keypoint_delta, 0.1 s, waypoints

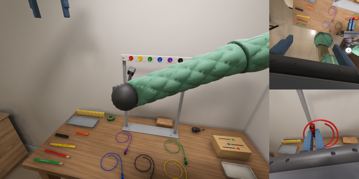R -31 265 546, -1 31 95, 100 0 1, 8. L -295 -40 520, 0 100 0, 98 0 -20, 110. Camera 650, 0 45 89, 100 0 0

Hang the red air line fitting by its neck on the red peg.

R484482504533471509517470505 L501500500499500500499499500
